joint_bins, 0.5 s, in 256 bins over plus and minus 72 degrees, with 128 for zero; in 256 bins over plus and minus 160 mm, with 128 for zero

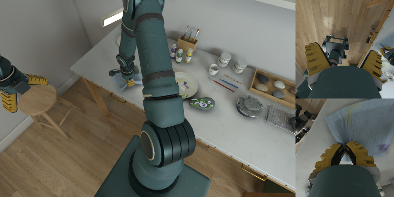R joints 36 41 -7 110 -38 17 -59, 412 -468 785, 3 -3 -100, 80 -60 5, 5. L joints -34 46 -3 86 -17 61 42, 538 -90 1046, 0 0 -100, 0 -100 0, 87. Torso joints 110. Camera 45 -58 1492, 26 -44 -86, -86 -51 0

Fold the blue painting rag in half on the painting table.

138 125 144 109 141 158 113 16 128 128 128 128 128 128 128 254 128
